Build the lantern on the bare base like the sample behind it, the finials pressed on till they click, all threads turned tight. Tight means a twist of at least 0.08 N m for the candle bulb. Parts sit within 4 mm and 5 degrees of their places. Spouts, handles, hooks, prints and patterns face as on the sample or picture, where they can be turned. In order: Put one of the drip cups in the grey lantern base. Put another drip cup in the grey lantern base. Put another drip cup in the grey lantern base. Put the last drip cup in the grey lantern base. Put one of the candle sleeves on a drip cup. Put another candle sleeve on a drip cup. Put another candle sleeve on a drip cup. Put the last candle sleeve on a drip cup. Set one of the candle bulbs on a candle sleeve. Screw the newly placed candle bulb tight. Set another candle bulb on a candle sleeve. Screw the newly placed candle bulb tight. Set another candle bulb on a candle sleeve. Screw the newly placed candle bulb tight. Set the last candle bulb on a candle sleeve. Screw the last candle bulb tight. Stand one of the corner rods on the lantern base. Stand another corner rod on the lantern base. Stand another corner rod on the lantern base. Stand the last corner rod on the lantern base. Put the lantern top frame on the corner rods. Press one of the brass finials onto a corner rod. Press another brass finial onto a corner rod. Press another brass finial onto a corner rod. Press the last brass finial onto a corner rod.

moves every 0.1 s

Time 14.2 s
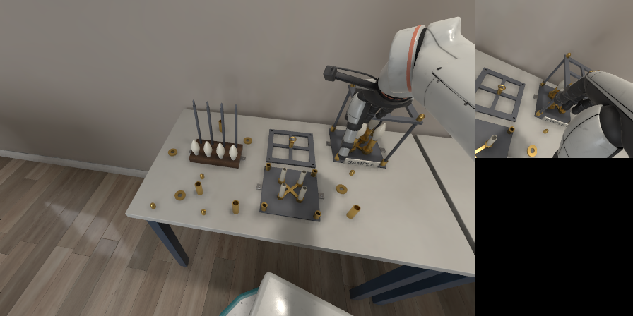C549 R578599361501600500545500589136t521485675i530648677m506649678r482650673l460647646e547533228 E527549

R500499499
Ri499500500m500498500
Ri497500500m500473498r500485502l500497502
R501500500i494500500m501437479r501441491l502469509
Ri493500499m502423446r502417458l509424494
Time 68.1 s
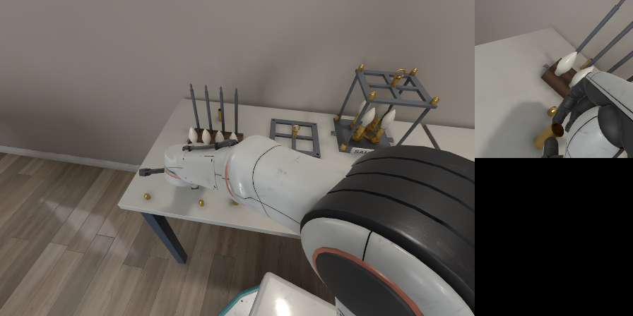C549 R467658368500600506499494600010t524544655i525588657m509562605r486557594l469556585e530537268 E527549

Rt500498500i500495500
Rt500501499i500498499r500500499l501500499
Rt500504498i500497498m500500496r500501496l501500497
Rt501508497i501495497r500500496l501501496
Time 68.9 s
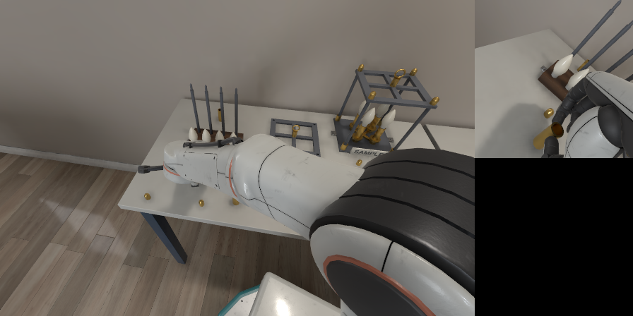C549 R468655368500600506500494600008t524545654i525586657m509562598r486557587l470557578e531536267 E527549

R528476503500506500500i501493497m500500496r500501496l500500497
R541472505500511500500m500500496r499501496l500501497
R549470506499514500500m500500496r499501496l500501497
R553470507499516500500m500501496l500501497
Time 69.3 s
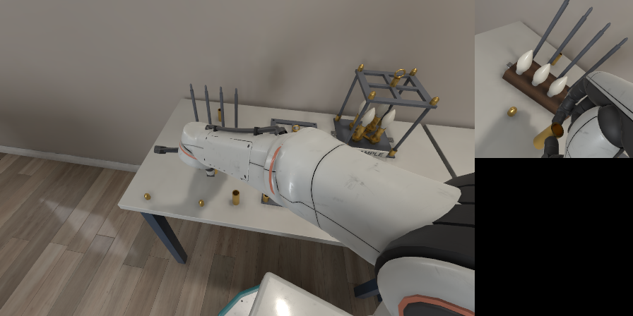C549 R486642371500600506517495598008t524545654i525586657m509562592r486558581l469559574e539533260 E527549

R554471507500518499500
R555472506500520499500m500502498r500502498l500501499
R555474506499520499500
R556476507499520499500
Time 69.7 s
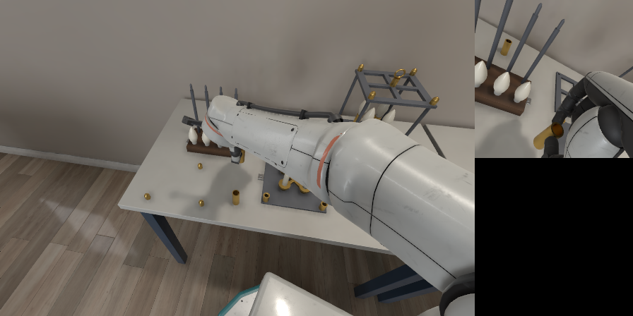C549 R510631373500600505545495589009t524545654i525586657m509564589r486560580l469560572e546532254 E527549

R556479507500520498500
R558484506500519498500
R559490507500518498500
R557501507500516498500
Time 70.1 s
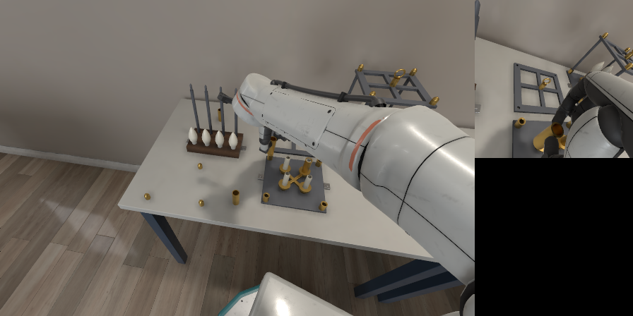C549 R535625376502600504568495574009t524545654i525586657m509564589r486560579l469560572e548532252 E527549

R551511507500513499500
R538517506500509499500
R523519503500506498500
R510513501
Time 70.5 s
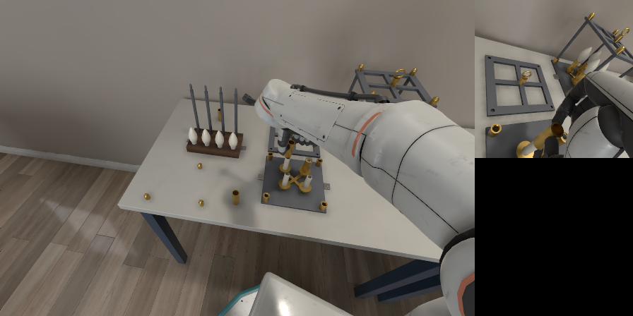C549 R549632378503600503576496565009t524545654i525586657m509564589r486560579l469560572e548532256 E527549

hold
hold
R501499499
hold
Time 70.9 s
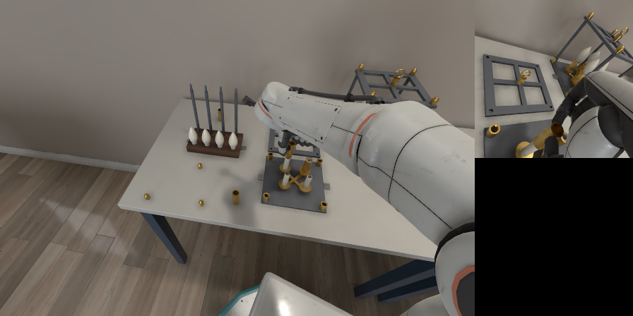C549 R549633378504600504576495565009t524545654i525586657m509564589r486560579l469560572e548532257 E527549

R500500498501500499500
R499501498502500498500
R499502497503500498500
R500502497502500498500
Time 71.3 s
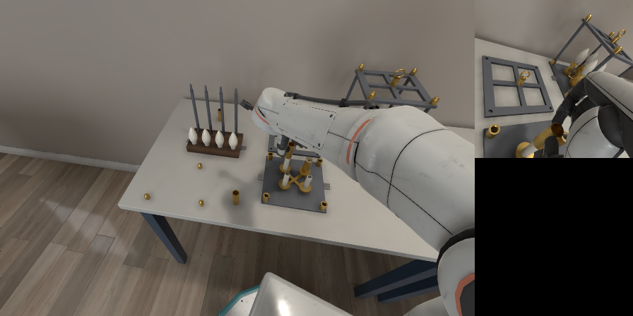C549 R549634378507600506576491565009t524545654i525586657m509564589r486560579l469560572e548532257 E527549

R501503498
R501506499
R501510499
R501514499
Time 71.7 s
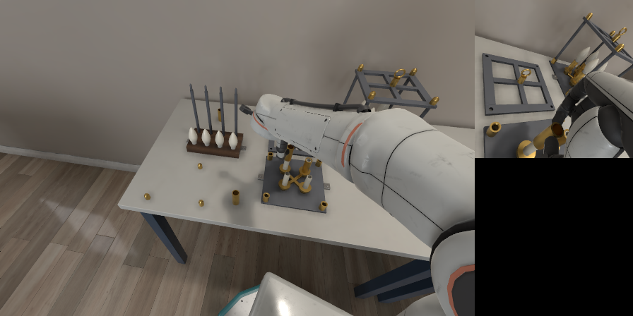C549 R549637378507600507576490565009t524545654i525586657m509564589r486560579l469560572e547532258 E527549

R501520499501500500500
R501524499
R500524499
R500521499
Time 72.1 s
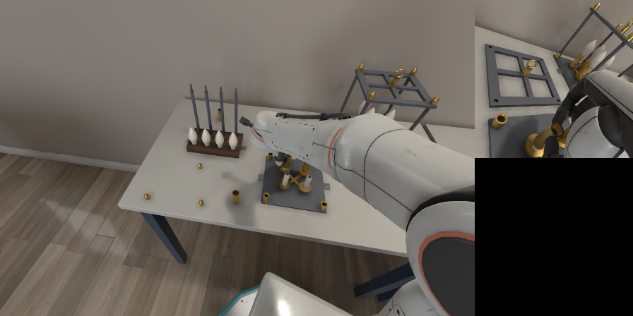C549 R549648378507599507576490565009t524545654i525586657m509564589r486560579l469560572e546533262 E527549

R500512499
hold
hold
R501499499
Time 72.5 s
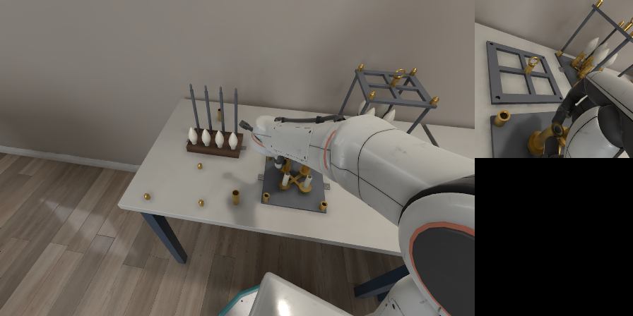C549 R549650378507599507576490565009t524545654i525586656m509564589r486560579l469560572e546534264 E527549

Rt501505499i501495498r500501500
R501498499t500501500i500499500r500501500
R501494499t500499500i500501500r500499500
R501484499t500499500i500501500r500499500
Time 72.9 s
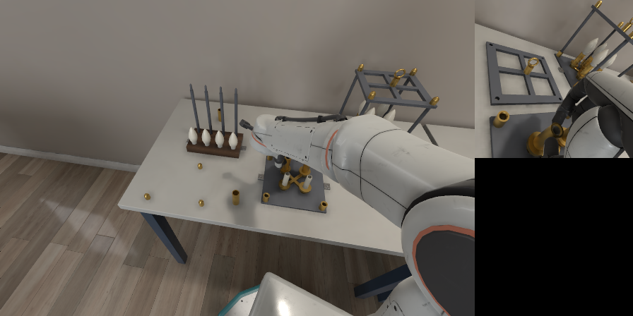C549 R549648378507599507576490565011t524543655i525587657m509564589r486560580l469560572e546534263 E527549

R497474497t500498499i500502499
R487467489t500498499i500502499
R475467481t500494499i499508499m500499504r500499503l500499502
R463476473t500494500i499507499m500498509r500496504l501497507
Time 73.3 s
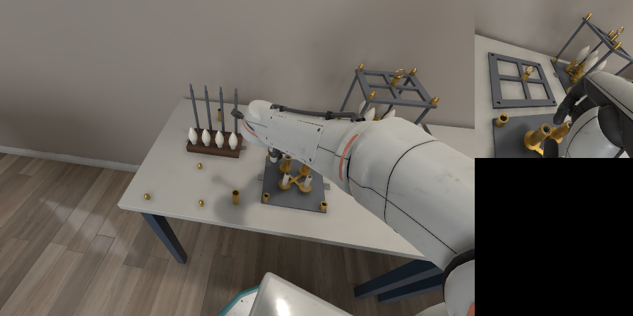C549 R543636374507599508576489564016t524541654i525591656m509564590r486559580l469559573e547532255 E527549

R456489469499501500500i499506500m500497511r500498508l500498504
R454501467498504501500t500499500m500499510l501498507
R454510466497506501500m500500507r500499505l501499506
R456517467497507502500r500500503l501499505
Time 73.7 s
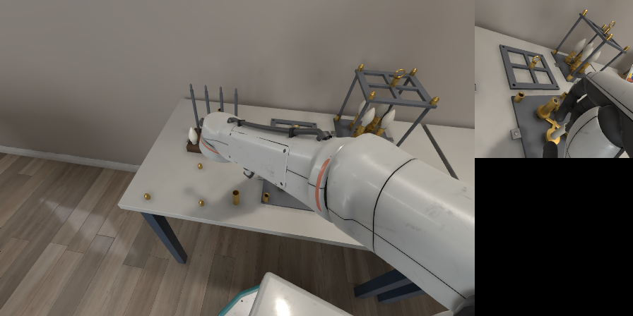C549 R521636359508599507580490559022t524537654i524597656m509562604r486556589l470556582e546532252 E527549

R458521468497508502500t500500501r500500503
R462523470497507502500i500499500m500500501r500500503l500499502
R466524474497506502500r500500503
R476522481498504502500
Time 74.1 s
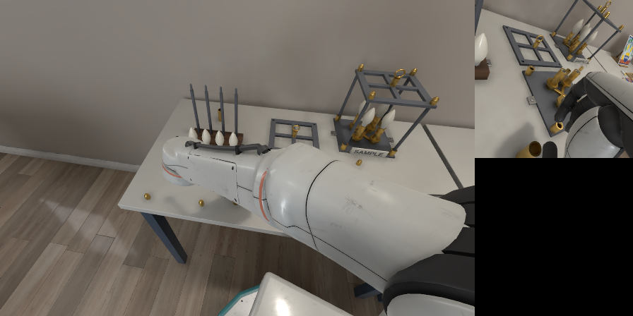C549 R506646347507600504586492551021t524536655i524596656m509561605r486556593l469555585e539533257 E527549

R485517488498502502500r499501501
R494509494
hold
R501500499
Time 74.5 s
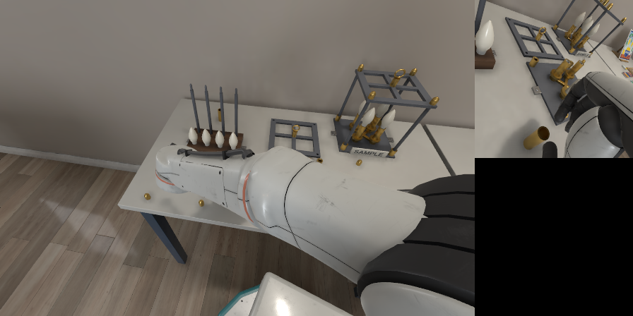C549 R503649345506600503586494550021t524536655i524596656m509561605r486557593l469555585e536534259 E527549

hold
R501502501
R501509505500501501500
R501517507
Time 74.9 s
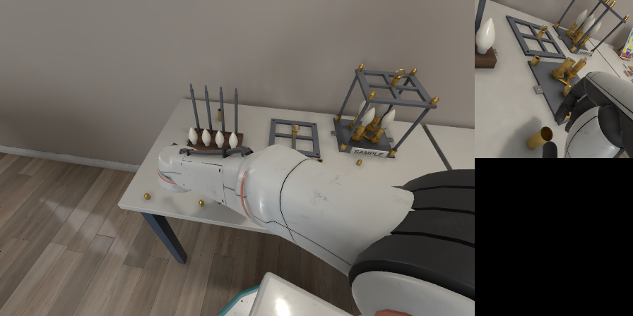C549 R503652346505600502587495549021t524536655i524596656m509561605r486557593l469555585e535534261 E527549

R501520504
R501516501
R501508499
hold
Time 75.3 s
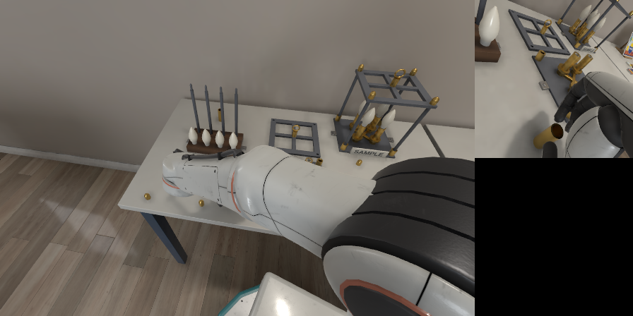C549 R503658347505600502587495549021t524536655i524596656m509561605r486557593l469555585e532536264 E527549

R501499499
hold
R501500500t500504500i500496500
Rt500505500i500495500
R501501500
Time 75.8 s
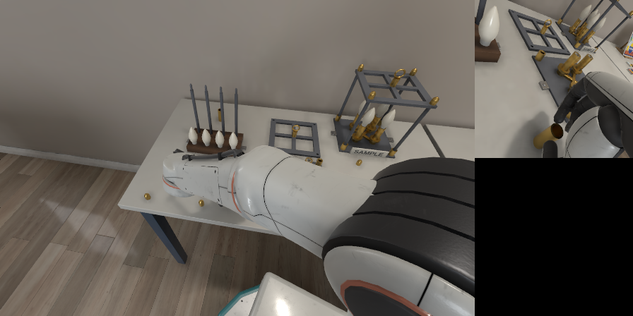C549 R503658347505600502587495549017t524539655i524593656m509561605r486557593l469555585e533535264 E527549

Rt500503500i500495500
Ri500495500
Rt500502500i500495500
Rt500503500i500495500
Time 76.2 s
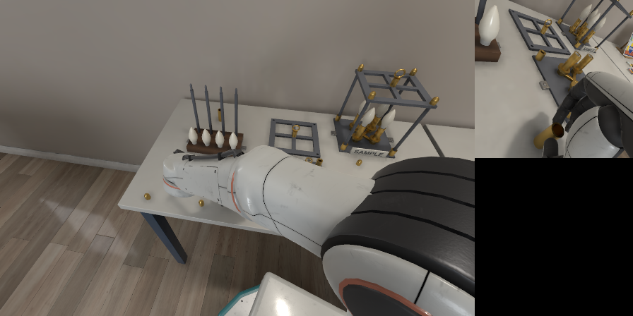C549 R503658347505600502587495549011t524543655i525588657m509561605r486557593l469555585e532536264 E527549

Rt500503500i500495500
Rt500499499i500499499
Rt501502498i501497498m500500499r500500499l501501499
Rt501505497i501495497m500500496r500500496l501501496
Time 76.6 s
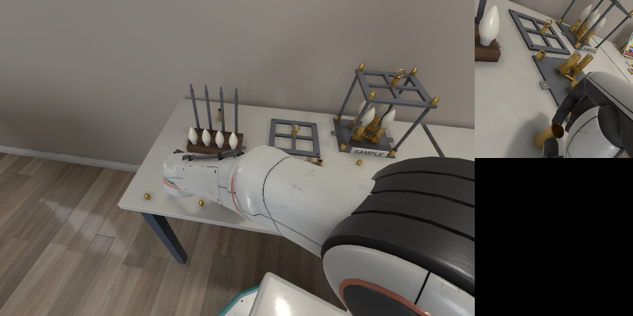C549 R503658347505600502587495549010t524543655i525586656m509561605r486557593l469555585e532536264 E527549

R501497499t501507497i501493497m500500495
R501490499m500500495r500500496l501501496
R505480501t500508498i501493498m500500495r500501496l501501496
R514469504m500500496r500501496
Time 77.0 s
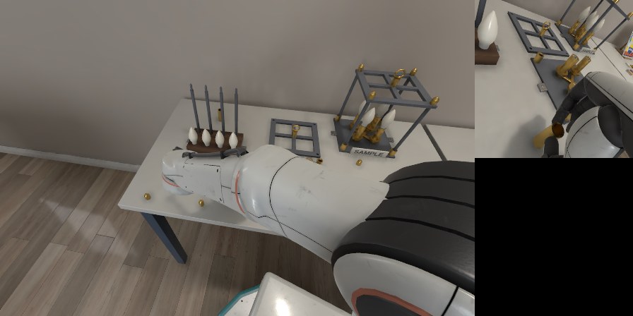C549 R504654347504600503587495549008t525544654i525585656m509562599r486557588l470557580e535535262 E527549

R525462507m500500496r500501496l500501497
R536456511m500500496r500501496l500501497
R544456513i501493496m500500496r500501496l500501497
R549460515m500500496r500501496l500501497
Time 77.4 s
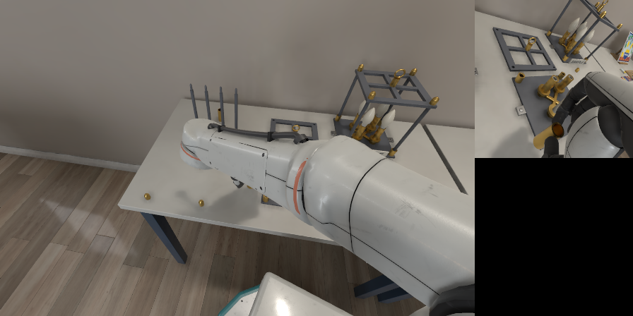C549 R518636352504600502587496550008t524545654i525585657m509562593r486558583l469558575e545532252 E527549

R552468516
R555482516i501493497m500502498r500502498l500501498
R550497514
R537511510
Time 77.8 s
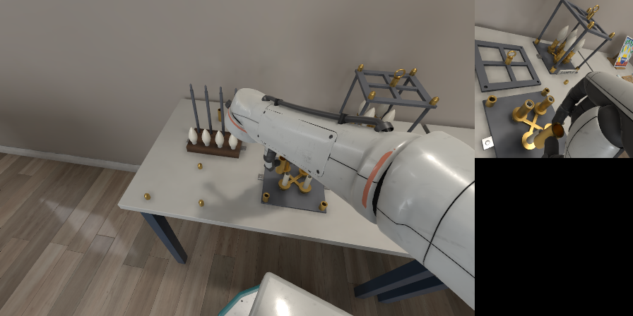C549 R538627358503600502587496550008t524544654i525585656m509563590r486559580l469559573e550531246 E527549

R522517506m500501499r499502499
R509512502
hold
R500500499
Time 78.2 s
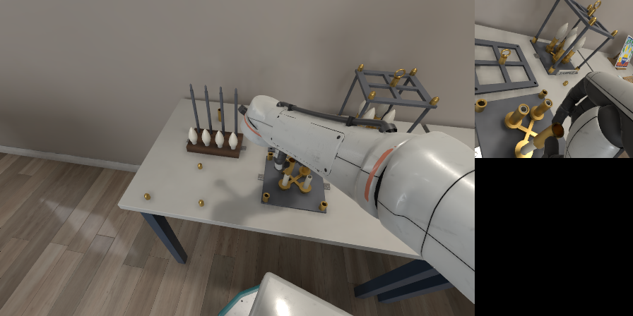C549 R546632360504600502587496550009t524544654i525585656m509564589r486561579l469560573e550531247 E527549

hold
hold
R500503500501500498500
R499505500501500497500
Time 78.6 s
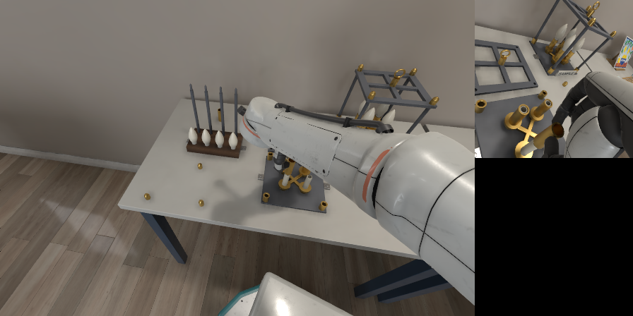C549 R546633360506600503587494550009t524544654i525585656m509564589r486561579l469560572e550531248 E527549

R499507500
R500508500
R501511499
R501514499
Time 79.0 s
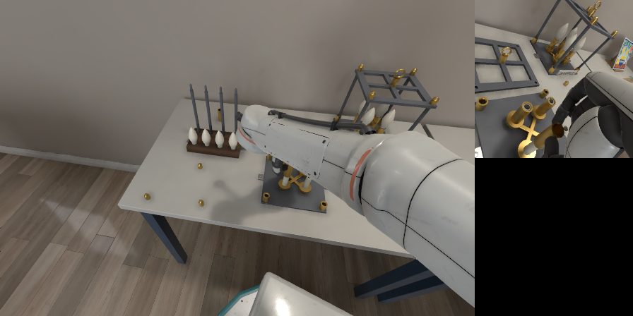C549 R546637360507600503587492549009t524544654i525585656m509564589r486561579l469560572e549532250 E527549

R501521499
R501525500
R501525499
R501519499
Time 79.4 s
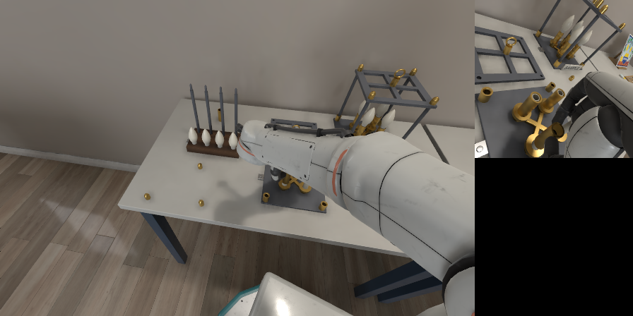C549 R546647360507600503587492549009t524544654i525585656m509564589r486561579l469560572e547532255 E527549

R500509499
hold
R501499499
hold
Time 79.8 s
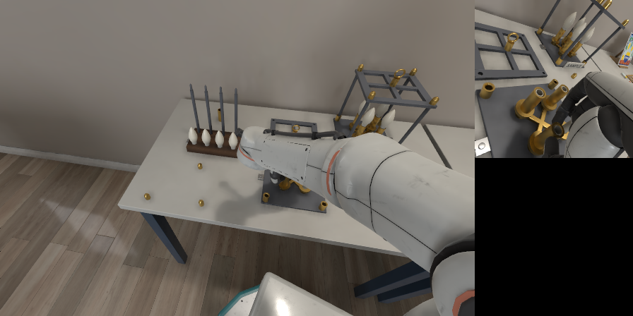C549 R546650360507600503587492549009t524545654i525585656m509564589r486561579l469560572e546532256 E527549

Rt501505498i501495498
Rt500501500i500499500
R500495500t500499500i500501500
R500484500t500499500i500501500
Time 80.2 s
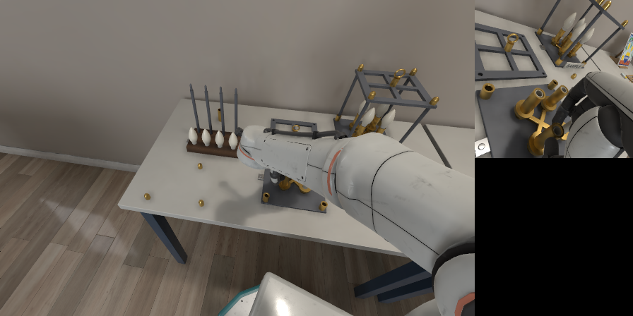C549 R546649360507600503587492550011t524543655i525586657m509564589r486561579l469560572e546532256 E527549

R500474502500498500500t500498499i500502499
R497469511499494499500t500498499i500502499
R493468522497489498500t500493500i499508500m500499504r500499502l500499502
R489464534495483497500i499509500m500499508r501495505l501497507
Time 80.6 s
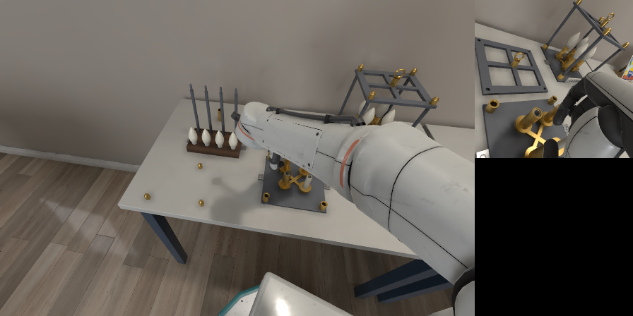C549 R543635367509600501580492560018t524538654i524592656m509563591r486560581l468559574e548532253 E527549

R487460541495478496500t500496500m500499508r500499507l501498505
R485459544495474495500m500500509r500499505l501498507
R484460546496471494500m500499508r499502506l501499506
R484461548497469493500m500499506l501498504
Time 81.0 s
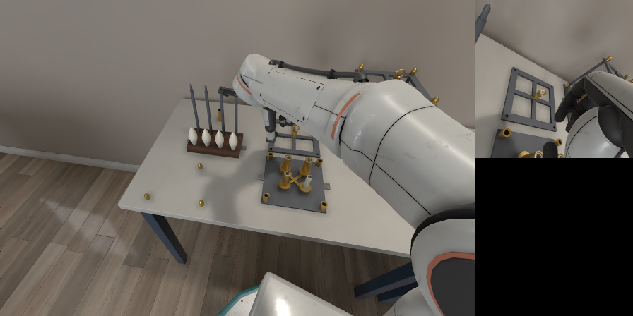C549 R538620384517599497554493584022t524536654i524597656m509563602r486559588l469556581e546533260 E527549

R485464548497467492500m500499503r500500503l501500502
R484467549498465491500r500499502l501500501
R484471550500464491500m500500501r500499502
R483477549501465492500r500499502l500500501
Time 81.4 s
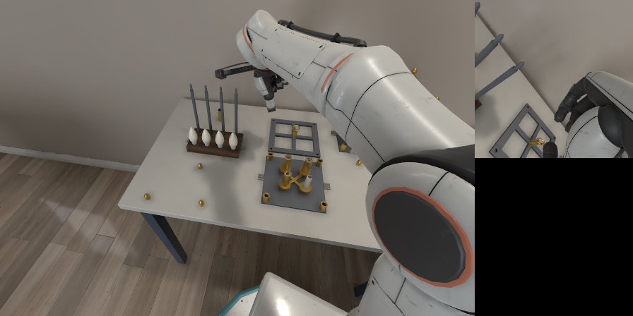C549 R531604409532595506498495600022t524536654i524597656m509562605r486558592l470556584e544536271 E527549

R482482546502466492500r500499502
R480487542504468493500
R476490539505469494500
R473492536506469494500
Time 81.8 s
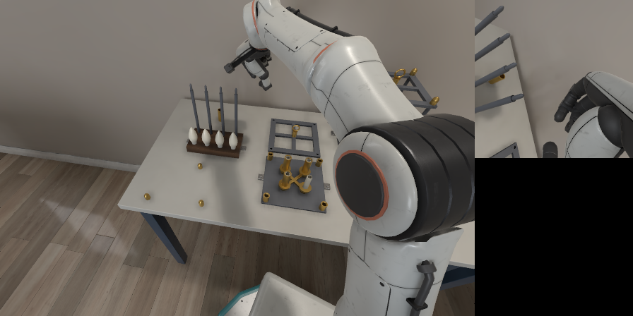C549 R523599426537590522456496590022t524536654i524597656m509562605r486557593l469556585e542541284 E527549

R471493533506470495500
R468495531507471495500
R464498530507470496500
R462502529507470497500
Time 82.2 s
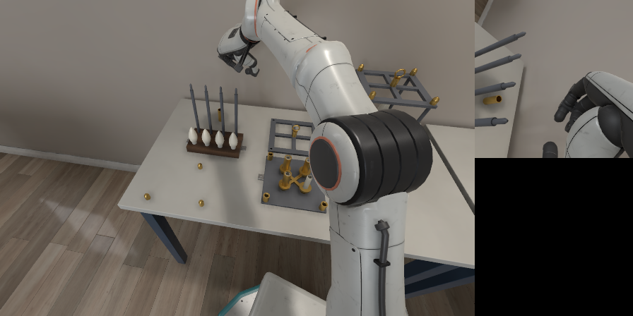C549 R506597444529584547418497557022t524536654i524597656m509562605r486557593l469556585e540549296 E527549

R462512529508469498500
R463523527508470498500
R468537524508470499500
R474548519508471500500
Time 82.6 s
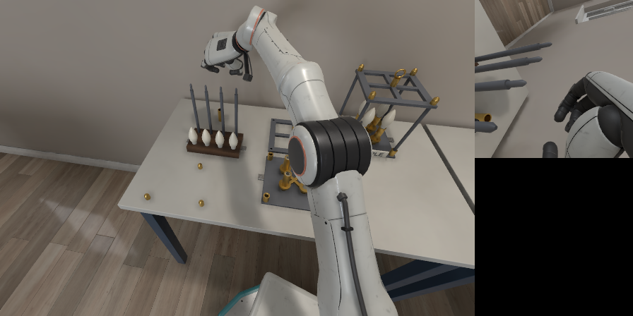C549 R490608456508577564401498516022t524536654i524597656m509562605r486557593l469556585e538563311 E527549

R482557514508474502500
R487561509507477502500
R493563505505483502500
R496559503503490502500
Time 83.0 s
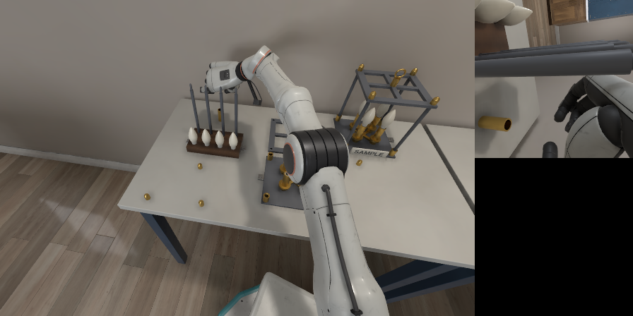C549 R484634460487571570401496486022t524536654i524597656m509562605r486557593l469556585e540578321 E527549

R498551500501495501500
R499538499
R500521498
hold
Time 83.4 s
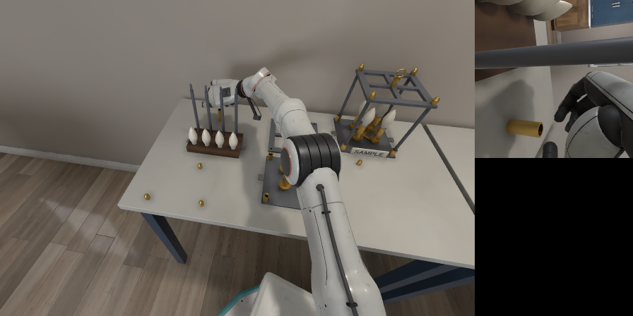C549 R483648461485570570402496483022t524536654i524597656m509562605r486557593l469556585e540584324 E527549

hold
hold
R501499499
R500503499
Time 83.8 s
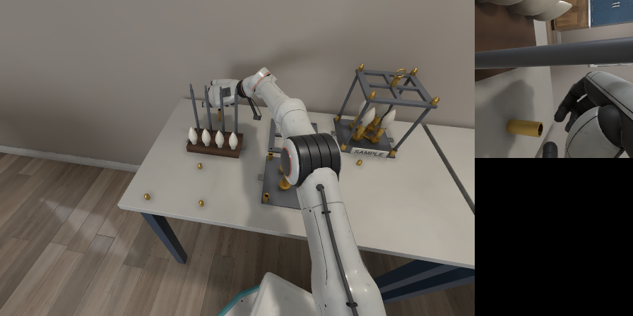C549 R483648461485570569402496483022t524536654i524597656m509562605r486557593l469556585e540584324 E527549

R500511498
R499517497500499501500
R499519497
R500515498
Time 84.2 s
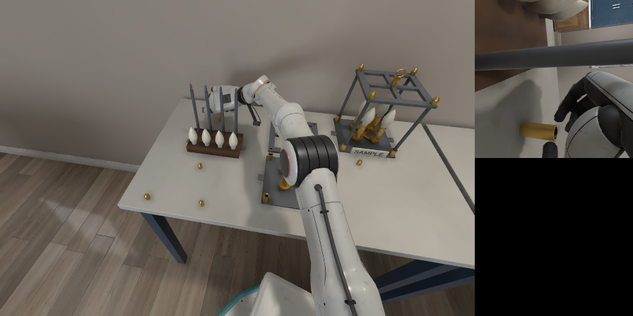C549 R483655460484570569402495482022t524536654i524597656m509562605r486557593l469556585e540586325 E527549

R500506498
hold
hold
R501499499
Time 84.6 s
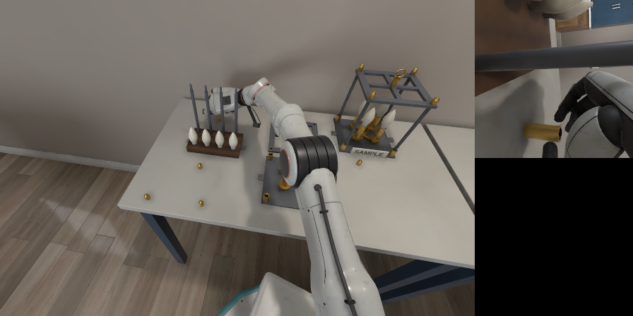C549 R483657460484570569402495482022t524536654i524597656m509562605r486557593l469556585e540587325 E527549

Rt500505500i500496500
Ri500495500
R500499499
Ri501495500
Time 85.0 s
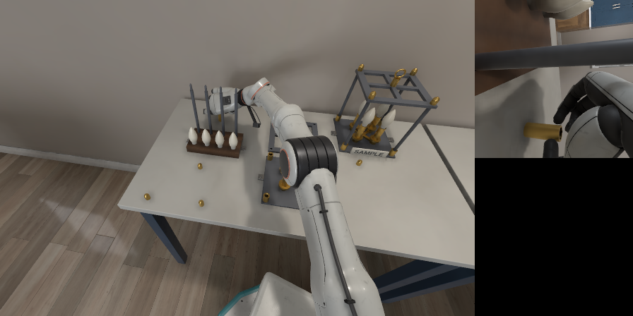C549 R483657460484570569402495482015t524541654i524592656m509562605r486557593l469556585e540587326 E527549

Rt501501500i501495500
R501499498t501501500i501495500
Rt500503500i500495500
Rt500504500i500495500
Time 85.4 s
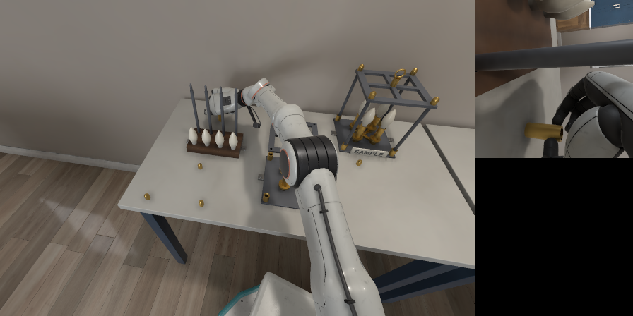C549 R483657460484570569402495482010t524543654i525586657m509562605r486557593l469556585e540587326 E527549

Ri500495500
Rt500501500i500498499
Rt501503498i501496497m500500496r500500497l501500497
Rt501506497i501494496m500499495r500500496l501501496
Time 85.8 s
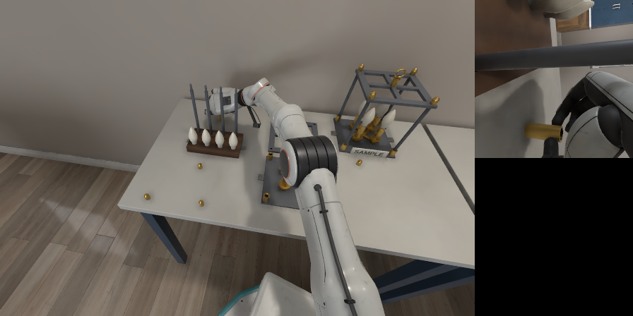C549 R483657460484570569402495482009t525543654i525585656m509562603r486557592l470556583e540587326 E527549

Rt501507497r500500496
Rt500508498i501493498m500500495r500500496l501501496
Rm500500495r500501496
R500497498r500501496l501501497
